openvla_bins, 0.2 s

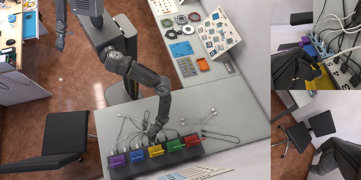R -616 -336 1293, -42 38 82, 9 92 -38, 15, tips 13 20 105, 13 59 105, 6 37 62, -8 34 55, -18 33 50. L 130 380 1151, 19 92 34, 97 -23 8, 0, tips 13 -33 104, 14 -46 105, 6 -38 53, -9 -36 47, -18 -35 43. Base. Camera 2103, -1 -38 -93

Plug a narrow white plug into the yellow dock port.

128 129 128 128 128 128 49 128 128 128 128 128 128 128 128 128 128 128 128 128 128 128 128 127 128 129 128 129 0 128 132 130 127 125 130 128 128 128 128 128 128 128 128 128 128 128 128
